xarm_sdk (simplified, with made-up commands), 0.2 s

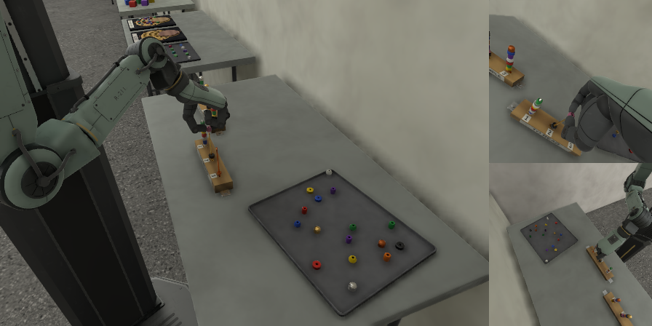R 10 379 121, 0 0 -100, 40 92 0, 2, tips 23 40 128, 24 69 130, 8 53 78, -13 51 69. Base. Camera 635 -65 594, -59 53 -61, 69 73 -3
arm.set_servo_cartesian([9.8, 378.7, 120.8, 179.9, 0.2, 156.7])
arm.set_gripper_position(12)
arm.move_thumb(22.7, 40.2, 128.2)
arm.move_index(24.4, 68.6, 130.4)
arm.move_middle(8.1, 53.3, 78.2)
arm.move_ring(-13.3, 51.0, 68.7)
base.move(0.0, 0.0, 0.0)

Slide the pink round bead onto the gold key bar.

arm.set_servo_cartesian([8.2, 378.9, 115.8, 179.9, 0.2, 156.7])
arm.set_gripper_position(0)
arm.move_thumb(23.2, 43.6, 126.9)
arm.move_index(25.5, 65.5, 129.1)
arm.move_middle(8.1, 53.3, 78.1)
arm.move_ring(-13.2, 50.5, 69.1)
